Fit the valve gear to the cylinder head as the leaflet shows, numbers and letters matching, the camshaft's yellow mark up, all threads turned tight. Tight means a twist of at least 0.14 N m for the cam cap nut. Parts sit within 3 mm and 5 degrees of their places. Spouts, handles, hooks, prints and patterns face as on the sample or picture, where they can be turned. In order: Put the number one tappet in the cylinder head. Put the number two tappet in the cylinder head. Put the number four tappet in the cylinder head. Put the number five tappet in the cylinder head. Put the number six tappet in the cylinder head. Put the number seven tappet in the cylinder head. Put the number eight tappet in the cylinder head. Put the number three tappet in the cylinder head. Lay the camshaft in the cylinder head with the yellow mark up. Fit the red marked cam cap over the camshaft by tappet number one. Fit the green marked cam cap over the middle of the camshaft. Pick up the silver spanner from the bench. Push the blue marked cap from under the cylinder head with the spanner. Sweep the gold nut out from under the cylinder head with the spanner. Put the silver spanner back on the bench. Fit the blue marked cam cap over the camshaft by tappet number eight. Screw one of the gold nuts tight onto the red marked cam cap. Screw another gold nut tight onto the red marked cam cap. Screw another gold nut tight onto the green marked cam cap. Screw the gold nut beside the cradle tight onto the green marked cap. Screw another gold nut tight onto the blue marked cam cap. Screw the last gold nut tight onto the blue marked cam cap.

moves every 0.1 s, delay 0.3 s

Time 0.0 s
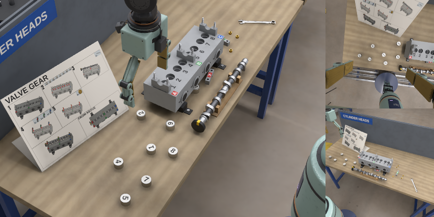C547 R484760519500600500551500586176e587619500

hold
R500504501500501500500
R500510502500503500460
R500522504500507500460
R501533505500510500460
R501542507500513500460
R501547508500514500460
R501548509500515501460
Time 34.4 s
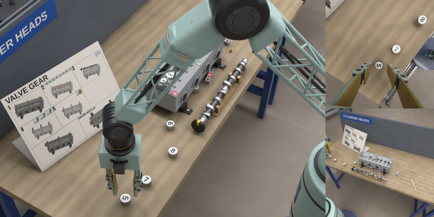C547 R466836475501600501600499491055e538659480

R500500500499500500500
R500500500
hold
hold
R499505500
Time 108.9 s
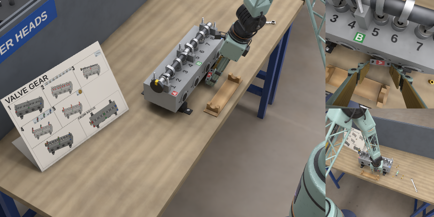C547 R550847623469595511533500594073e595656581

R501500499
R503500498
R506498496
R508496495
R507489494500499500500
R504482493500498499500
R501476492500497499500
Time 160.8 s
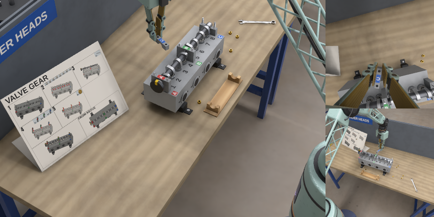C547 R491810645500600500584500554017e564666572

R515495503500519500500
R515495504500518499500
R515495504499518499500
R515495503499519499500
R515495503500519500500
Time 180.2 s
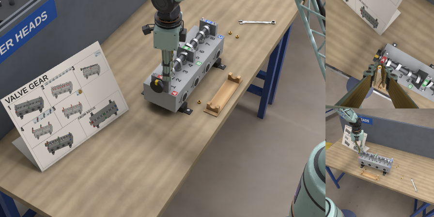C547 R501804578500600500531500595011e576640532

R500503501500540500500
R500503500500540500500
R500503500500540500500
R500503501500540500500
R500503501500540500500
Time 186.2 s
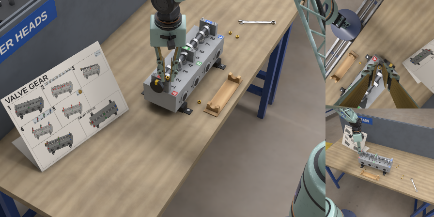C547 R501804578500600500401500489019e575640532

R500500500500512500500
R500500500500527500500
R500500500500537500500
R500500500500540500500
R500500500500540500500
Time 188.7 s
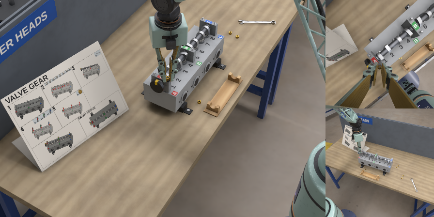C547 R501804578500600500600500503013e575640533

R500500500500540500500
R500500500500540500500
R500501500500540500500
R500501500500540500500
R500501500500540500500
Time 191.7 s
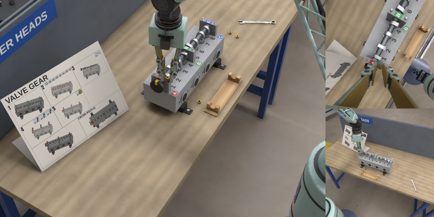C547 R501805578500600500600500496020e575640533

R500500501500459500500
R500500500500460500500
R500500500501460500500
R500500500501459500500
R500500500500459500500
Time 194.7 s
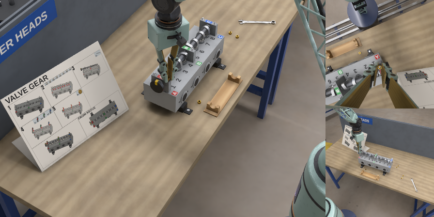C547 R501804578500600500406500465011e575640533

R500500500500540500500
R500500500500540500500
R500500500500540500500
R500500500500540500500
R500500500500540500500
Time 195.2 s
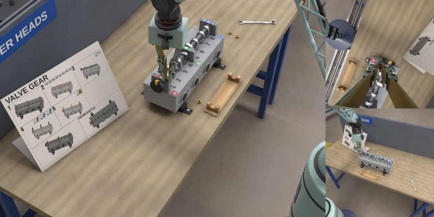C547 R501804578500600500409500541011e575640532

R500500500500540500500
R500500500500540500500
R500500500500540500500
R500500500500540500500
R500500500500540500500
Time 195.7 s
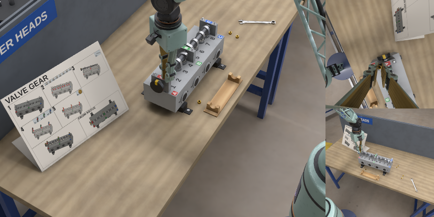C547 R501804578500600500463500593011e575640533

R500500500500540500500
R500500500500540500500
R500500500500541500500
R500500500500540500500
R500500500500540500500
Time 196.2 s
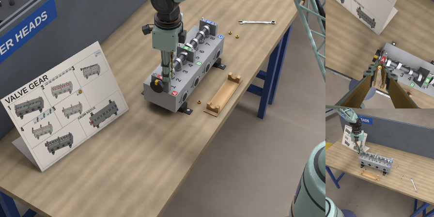C547 R501804578500600500531500595011e575640533

R500500500500540500500
R500500500500540500500
R500500500500540500500
R500500500500540500500
R500500500500540500500
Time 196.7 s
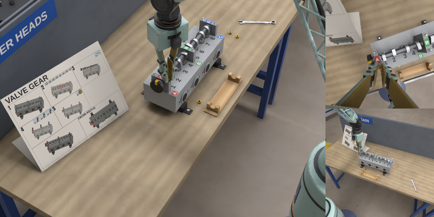C547 R501804578500600500592500540011e575640533

R500500500500540500500
R500500500500540500500
R500500500500540500500
R500500500500540500500
R500500500500541500500
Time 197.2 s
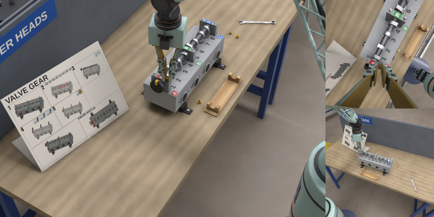C547 R501805578500600500593500464011e575640533

R500500500500540500500
R500500500500540500500
R500500500500540500500
R500500500500532500500
R500500500500516500500
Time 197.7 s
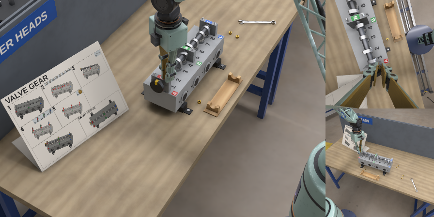C547 R501805578500600500542500409011e575640533

hold
hold
R500500500500497500510
R500500500500492500508
R500500500500479500500
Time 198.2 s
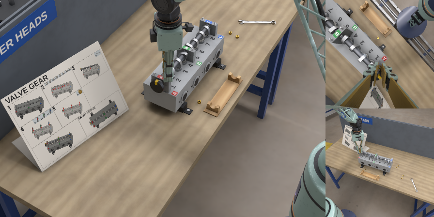C547 R501805578500600500514500401011e575640533

R500500500500466500500
R500500500500461500500
R500500500500460500500
R500500500500460500500
R500500500500460500500
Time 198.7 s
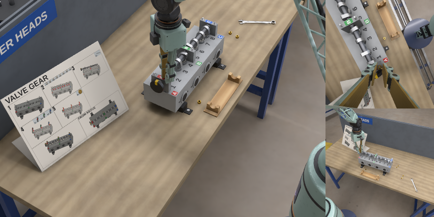C547 R501805578500600500556500417020e575640533

R500500500500460500500
R500500500500461500500
R500500500500461500500
R500500500500460500500
R500500500500460500500
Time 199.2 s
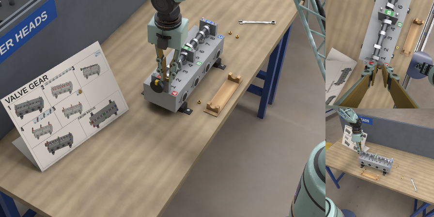C547 R501805578500600500598500479020e575640533

R500500500500460500500
R500500500500460500500
R500500500500461500500
R500500500500460500500
R500500500500460500500
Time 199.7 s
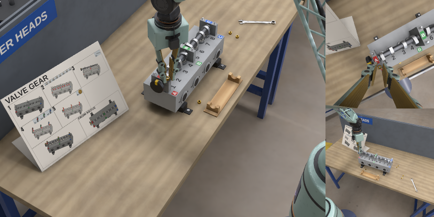C547 R501805578500600500585500552020e575640533

R500500500500461500500
R500500500500461500500
R500500500500460500500
R500500500500460500500
R500500500500460500500
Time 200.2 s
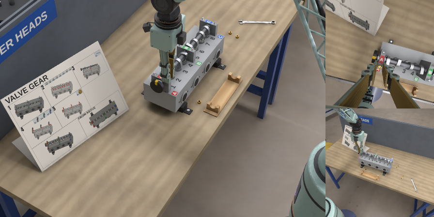C547 R501805578500600500525500597020e575640533

R500499500500461500500
R500499500500461500500
R500500500500460500500
R500501500500460500500
R500500500500460500500
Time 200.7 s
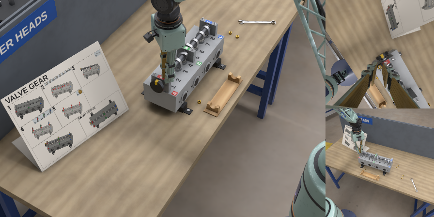C547 R501804578500600500452500588020e575640533

R500500500500461500500
R500500500500461500500
R500500500500460500500
R500499500500460500500
R500500500500460500500
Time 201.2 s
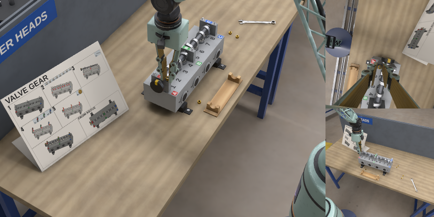C547 R501805578500600500405500530020e575640533

R500500500500460500500
R500500500500461500500
R500500500500467500480
R500500500500480500500
R500500500500492500500
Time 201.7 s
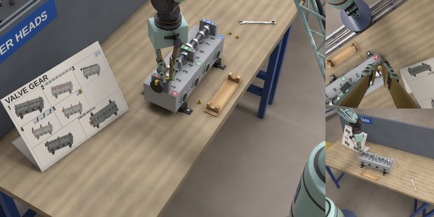C547 R501804578500600500410500456020e575640532

R500500500500501500500
R500500500500512500500
R500500500500527500500
R500500500500537500500
R500500500500541500500
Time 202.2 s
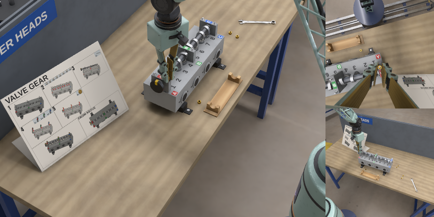C547 R501804578500600500416500446012e575640532

R500500500500541500500
R500500500500540500500
R500500500500540500500
R500500500500540500500
R500500500500540500500
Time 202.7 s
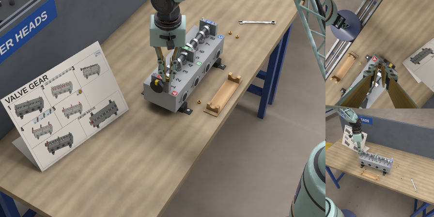C547 R501804578500600500402500517011e575640533

R500500500500540500500
R500500500500540500500
R500500500500540500500
R500500500500540500500
R500500500500540500500
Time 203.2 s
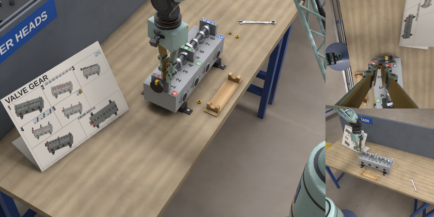C547 R501804578500600500442500581011e575640533

R500500500500540500500
R500500500500540500500
R500500500500540500500
R500500500500540500500
R500500500500540500500
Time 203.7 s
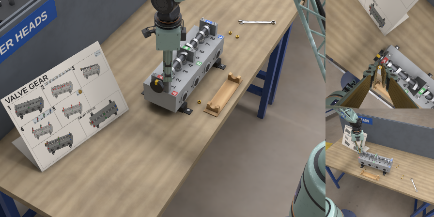C547 R501804578500600500514500599011e575640533

R500500500500540500500
R500500500500540500500
R500500500500540500500
R500500500500541500500
R500500500500540500500
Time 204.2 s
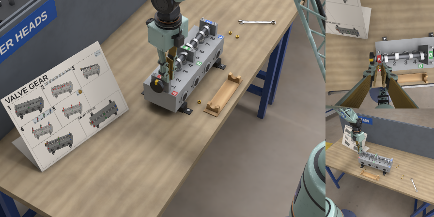C547 R501804578500600500579500561011e575640533

R500500500500540500500
R500500500500540500500
R500500500500540500500
R500500500500540500500
R500500500500540500500
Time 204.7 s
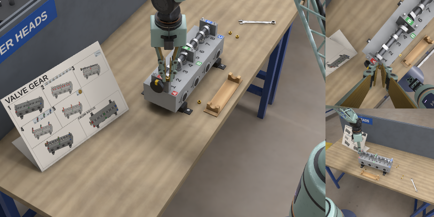C547 R501805578500600500600500496011e575640533

R500500500500541500500
R500500500500540500500
R500500500500540500500
R500500500500540500500
R500500500500539500500
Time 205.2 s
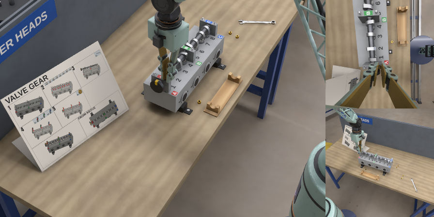C547 R501805578500600500569500427011e575640533

R500500500500526500500
R500500500500510500500
hold
hold
R500500500500497500510
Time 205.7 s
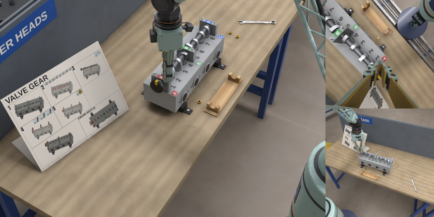C547 R501805578500600500514500401011e575640533

R500500500500492500508
R500500500500479500500
R500500500500466500500
R500500500500460500500
R500500500500460500500
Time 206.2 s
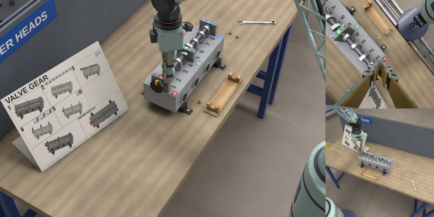C547 R501805578500600500529500404020e575640533

R500500500500461500500
R500500500500460500500
R500500500500460500500
R500500500500460500500
R500500500500460500500
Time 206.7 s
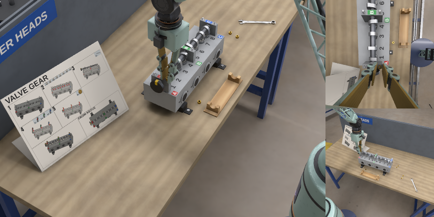C547 R501805578500600500587500450020e575640533

R500500500500460500500
R500500500500460500500
R500500501500461500500
R500500501501461500500
R500500500501460500500
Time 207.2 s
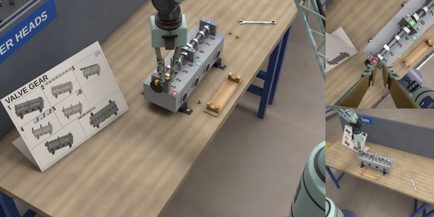C547 R501805578500600500597501525020e575640533

R500500499500460500500
R500500500500461499500
R500500500500461500500
R500500500500460500500
R501500500500460500500
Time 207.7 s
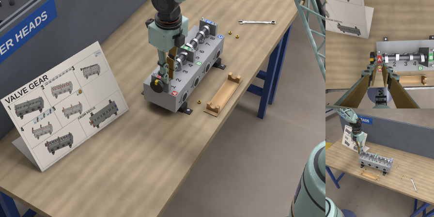C547 R501805578500600500553500585020e575640533

R500500500500460500500
R500499500500460500500
R500500500500461500500
R500500500500461500500
R500500500500460500500
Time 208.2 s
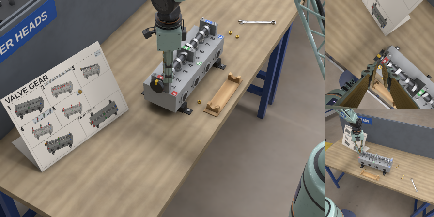C547 R501804578500600500480500598020e575640533

R500500500500460500500
R500500500500460500500
R500500500500460500500
R500500500500460500500
R500500500500461500500
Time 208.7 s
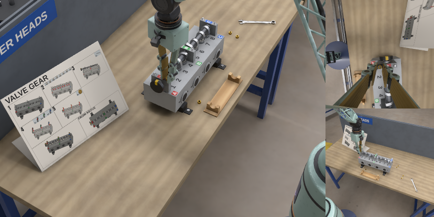C547 R501804578500600500418500557020e575640533

R500500500500461500500
R500500500500460500500
R500500500500460500500
R500500500500460500500
R500500500500467500480
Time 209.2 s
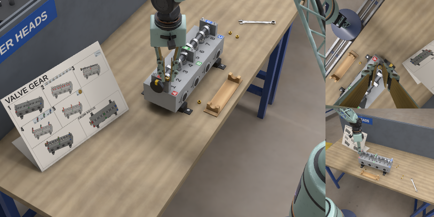C547 R501804578500600500400500492020e575640533

R500500500500480500500
hold
R500500500500502500500
R500499500500512500500
R500499500500527500500
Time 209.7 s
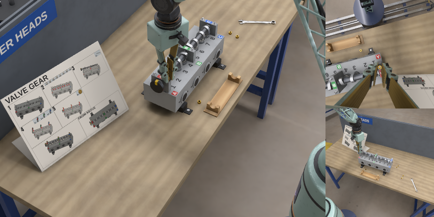C547 R501804578500600500420500439012e575640533

R500499500500537500500
R500499500500540500500
R500499500500539500500
R500499500500540500500
R500499500500540500500
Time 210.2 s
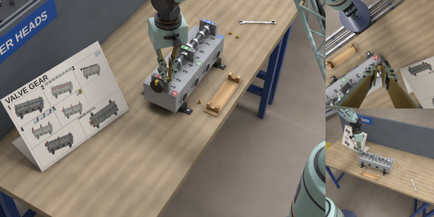C547 R501805578500600500401500486011e575640533

R500499500500540500500
R500500500500539500500
R500500500500539500500
R500500500500540500500
R500500500500540500500
